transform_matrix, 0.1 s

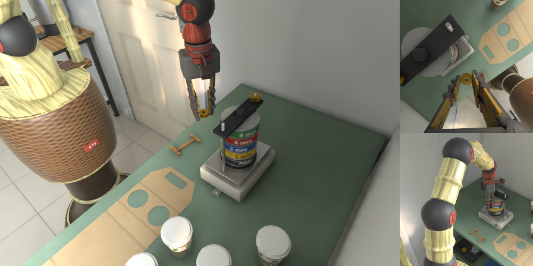R 584 186 218, 0 0 -100, -65 -76 0, 28. Base. Camera 943 -265 675, -47 56 -69, 81 59 -7
matrix: 0.764 -0.646 -0.003 0.584 -0.646 -0.764 0.002 0.186 -0.004 0.000 -1.000 0.218; gripper: 0.028
base: 0.000 0.000 0.000

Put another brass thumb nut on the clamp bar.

matrix: 0.846 -0.533 -0.010 0.611 -0.533 -0.846 -0.004 0.163 -0.006 0.008 -1.000 0.255; gripper: 0.017
